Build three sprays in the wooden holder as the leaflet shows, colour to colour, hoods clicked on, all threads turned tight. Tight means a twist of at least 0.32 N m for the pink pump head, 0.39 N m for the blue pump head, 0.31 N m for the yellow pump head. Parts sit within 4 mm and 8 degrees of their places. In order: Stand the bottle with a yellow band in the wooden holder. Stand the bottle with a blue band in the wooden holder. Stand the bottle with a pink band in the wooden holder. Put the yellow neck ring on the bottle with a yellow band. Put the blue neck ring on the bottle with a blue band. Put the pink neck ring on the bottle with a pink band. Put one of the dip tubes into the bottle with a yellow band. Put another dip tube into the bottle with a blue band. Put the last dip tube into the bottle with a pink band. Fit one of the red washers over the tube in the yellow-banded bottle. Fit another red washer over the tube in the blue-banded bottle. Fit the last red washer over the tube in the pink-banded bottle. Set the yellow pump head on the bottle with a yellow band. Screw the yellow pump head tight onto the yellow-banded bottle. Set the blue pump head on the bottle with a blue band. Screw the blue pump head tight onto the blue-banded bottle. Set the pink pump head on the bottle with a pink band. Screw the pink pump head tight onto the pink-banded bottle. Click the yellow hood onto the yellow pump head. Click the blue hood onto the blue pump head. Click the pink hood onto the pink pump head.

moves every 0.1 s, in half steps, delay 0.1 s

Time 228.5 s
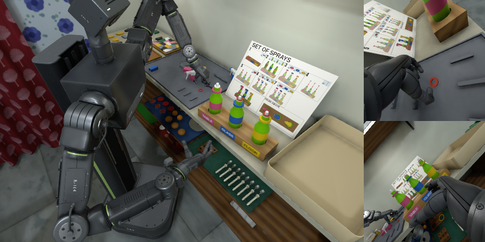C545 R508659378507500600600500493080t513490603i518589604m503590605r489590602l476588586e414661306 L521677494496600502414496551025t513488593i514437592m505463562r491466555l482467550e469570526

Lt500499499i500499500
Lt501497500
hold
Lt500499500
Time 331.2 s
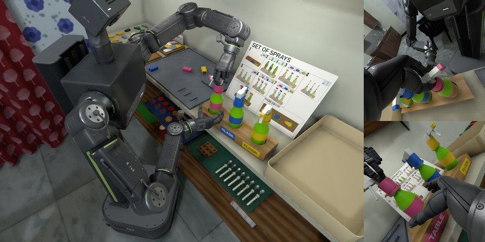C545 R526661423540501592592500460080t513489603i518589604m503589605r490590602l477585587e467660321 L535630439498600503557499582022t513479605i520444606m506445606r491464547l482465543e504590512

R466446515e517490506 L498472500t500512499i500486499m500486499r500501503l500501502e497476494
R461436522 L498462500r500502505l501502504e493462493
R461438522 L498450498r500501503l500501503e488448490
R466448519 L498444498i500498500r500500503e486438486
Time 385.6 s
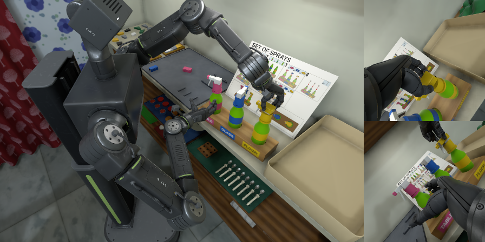C545 R517646424518500598598500482080t513489603i518589604m503589605r490590602l477585587e496659313 L574630393501600499405500470026t512483604i520441605m505448605r492464547l482465543e509569448

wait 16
Lt503474493
Lt502487498i499504499m500507497
Lt500500499i500499500m500500501
L498502500t500501500m500499500
Lt500501500i500498500m500498500
Lt500501500i500498500m500498499
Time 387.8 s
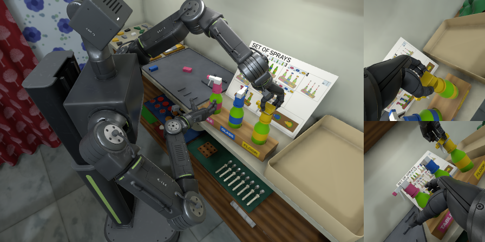C545 R517646424518500598598500482080t513489603i518589604m503589605r490590602l477585587e496659313 L574630393501600499405500470030t512486604i520440605m505446606r492464547l482465543e509569448

L498498500t500502500i500497500m500497500
L498492502t500507500i500491500m500487500r500500502l500501503
L496484503t500510500i500487500m500482500r500502505
L496474501t500507500i500490500r500501503l501502503
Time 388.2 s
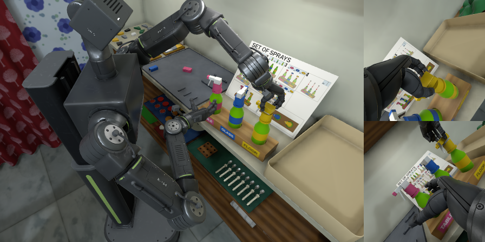C545 R517646424518500598598500482080t513489603i518589604m503589605r490590602l477585587e496659313 L574629393501600499405500470047t512492604i520431605m505434606r492464549l482466545e509568448

L496462503500498500500t500503500i500496500r500502505l501501503
L497440509502492500500r500501504l501501503
L493424523500488500500r500501504e481470505
L485430565500492500500t500499500e466458541
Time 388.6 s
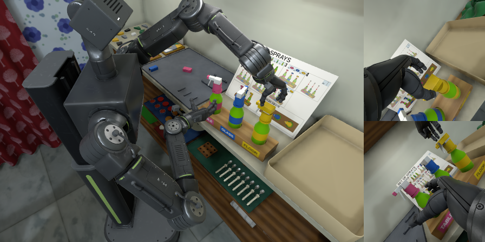C545 R517646424518500598598500482080t513489603i518589604m503589605r490590602l477585587e496659313 L574620395501600499406501466056t512495604i520427605m505427605r492466554l482467549e507565449

L476452611500500500500l500500501e452454584
L469482644500508500500e445470619
L465508659500512502500e448502641
L465526661500512502500
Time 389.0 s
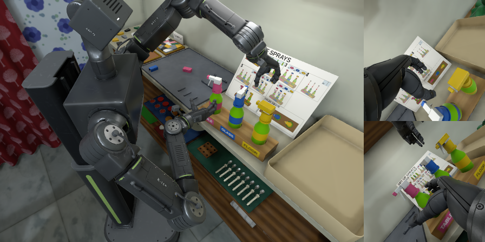C545 R517646424518500598598500482080t513489603i518589604m503589605r490590602l477585587e496659313 L569615417501600499405501468055t512495604i520427605m505427605r492466555l482467550e497559467

L465534661500512502500
L465538659502514502500
L461540657502514502500
L458546654502510502500e423590623
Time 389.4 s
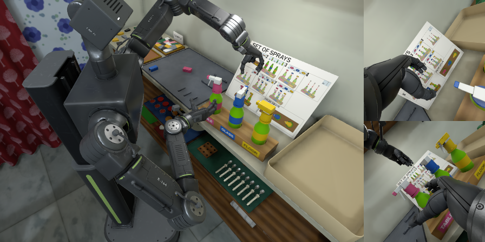C545 R517646424518500598598500482080t513489603i518589604m503589605r490590602l477585587e496659313 L564621445501600499403501476055t512495604i520427605m505427605r492466555l482467550e486568493

L454552650e417596609
L451560647500490500500e416590589
L448566641500474500500e419586571
L443572634500460502500e425586556
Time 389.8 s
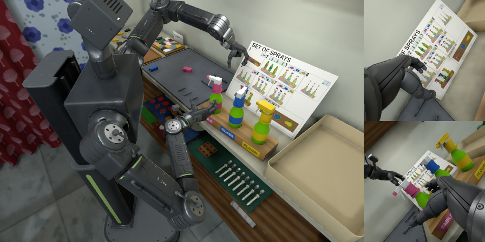C545 R517646424518500598598500482080t513489603i518589604m503589605r490590602l477585587e496659313 L555631472501600499404501473055t512495604i520427605m505427605r492466555l482467550e470585511

L440578630502450502500
L438582628502446502500
L436586625502446502500
L433586621502444502500
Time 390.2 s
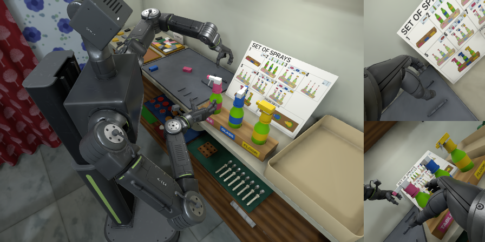C545 R517646424518500598598500482080t513489603i518589604m503589605r490590602l477585587e496659313 L545646495501600499416500445055t512495604i520427605m505427605r492466555l482467550e457599518

L429586620502444502500
L418578617502442500500
Re500500500 L410568613502442500500e426540503
L400554602502442500500e425526499
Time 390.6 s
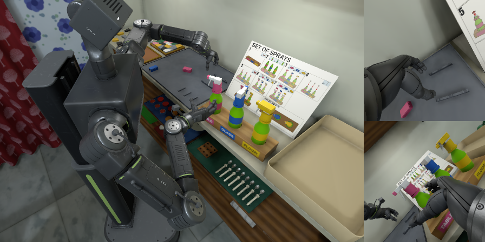C545 R517646424518500598598500482080t513489603i518589604m503589605r490590602l477585587e496659313 L531661516501600499440499420055t512494604i520427605m505427605r492466555l482467550e443610519

L390542593502442502500e425508497
L385526582502442502500e422500493
Re502500500 L377516571502440502500e426478491
Re502500502 L370502562502440500500e423454487
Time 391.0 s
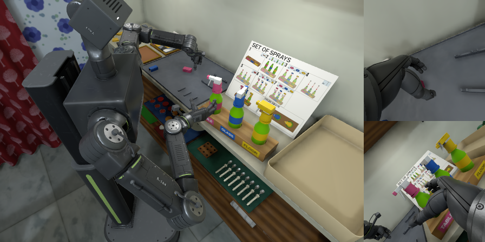C545 R517646424518500598598500482080t513489603i518589604m503589605r490590602l477585587e496659313 L511667532500600499471499404055t512494604i520427605m505427605r492466555l482467550e429611518

Re502500502 L362490553502442502500e422436481
L355482548502442502500e425424475
L353478544500442502500e426410466
L351478544500440500500e440400460
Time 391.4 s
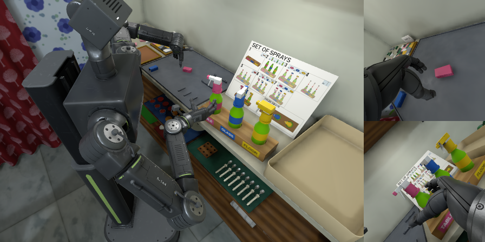C545 R517646424518500598598500482080t513489603i518589604m503589605r490590602l477585587e496658313 L486665541500600500506500400055t512494604i520427605m505427605r492466555l482467550e414598513

L353478542500442500500e457394456
L359482541500442502500e475396457
L370490537500444502500e492408463
L391510530500452502500e503442477
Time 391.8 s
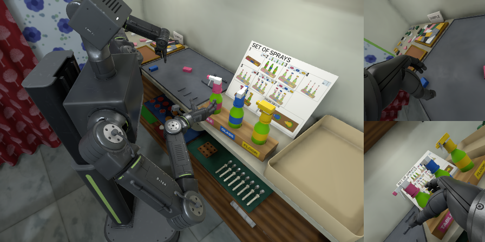C545 R517646424518500598598500482080t513489603i518589604m503589605r490590602l477585587e496659313 L461663549500600500540500408055t512494604i520427605m505427605r492466555l482467550e408580506

L415530525500462500500
L444548514500474500500
L469552507500484500500
L486538502
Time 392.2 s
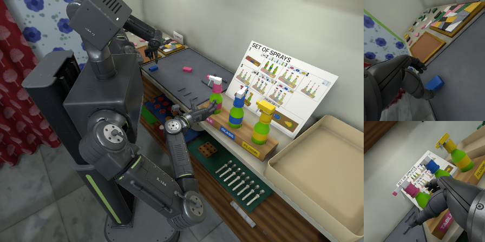C545 R517646424518500598598500482080t513489603i518589604m503589605r490590602l477585587e497659313 L449670552501600500556499417055t512494604i520427605m505427605r492466555l482467550e409579506

L496518499
hold
hold
hold
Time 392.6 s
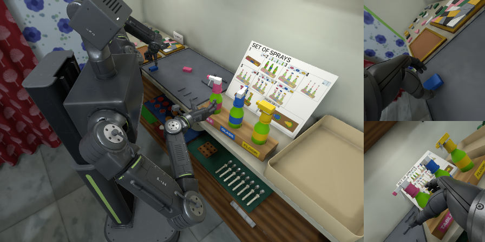C545 R517646424518500598598500482080t513489603i518589604m503589605r490590602l477585587e497659313 L448672552500600500557500418055t512494604i520427605m505427605r492466555l482467550e410580506

hold
hold
hold
L499496496
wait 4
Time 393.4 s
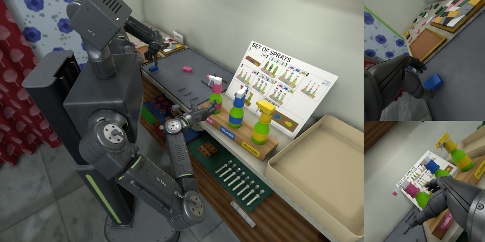C545 R517646424518500598598500482080t513489603i518589604m503589605r490590602l477585587e496659313 L449672552500600500557500418055t512494604i520427605m505427605r492466555l482467550e410580506

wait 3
L498502498t500498500i500502500m500501500
L498514502t500494500i500506500m500505500
L499528504
L501538506t500494500i500506500m500505500
L501538504502498502500t500496500i500505500m500505500
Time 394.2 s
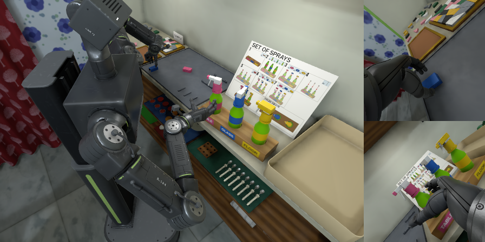C545 R517646424518500598598500482080t513489603i518589604m503589605r490590602l477585587e497659313 L449676553500600500557500418044t512489604i520433605m505432605r492466555l482467550e411582508

L500530502t500496500i500505500m500505500
L498518500t500496500i500505500m500505500
L498508498500500500500t500496500i500504500m500505500
Lt500497500i500504500m500505500
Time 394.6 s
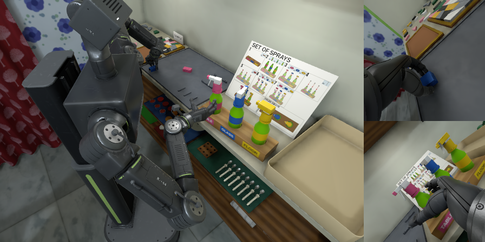C545 R517646424518500598598500482080t513489603i518589604m503589605r490590602l477585587e497659313 L449681554499600500558501418033t512484604i520439605m505438605r492466555l482467550e414584510

Lt500496500i500504500m500505500
Li500504500m500505500
Lt500496500i500504500m500505500
Lt501500500i500499500m500501500
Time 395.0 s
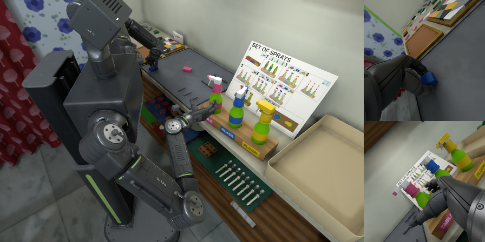C545 R517646424518500598598500482080t513489603i518589604m503589605r490590602l477585587e496659313 L449681553499600500558500418026t512482604i520443605m505443606r492466555l482467550e414584510

Lt501490498i499504499m500504498r500500499l500500499
Lt502480494i499509497m500509496r500500497l500500498
L498494498t502473491i498513496m500512494l501500498
L498486498t502475492l501500498
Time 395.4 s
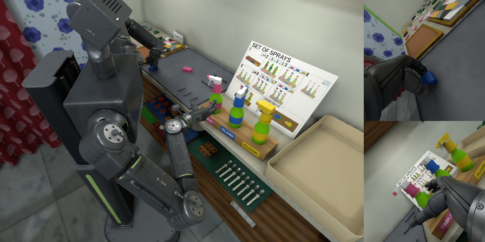C545 R517646424518500598598500482080t513489603i518589604m503589605r490590602l477585587e496659313 L449681553499600500558500418023t513480604i520444605m506444605r492466553l482467548e414584510

L498472498t502475491i498513496m499513495r500500498l501499498
L498462498r500500498l500500498
L498458498r500500498l500500498
L500462498
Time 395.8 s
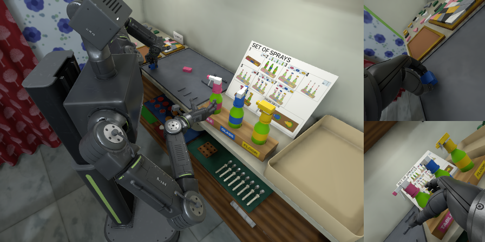C545 R517646424518500598598500482080t513489603i518589604m503589605r490590602l477585587e496659313 L449675553499600500558500418023t513479604i519444605m505444605r492466551l483467546e412581508

L498474498r500500498l500499498
hold
hold
Lt501475491r500499499l500499499
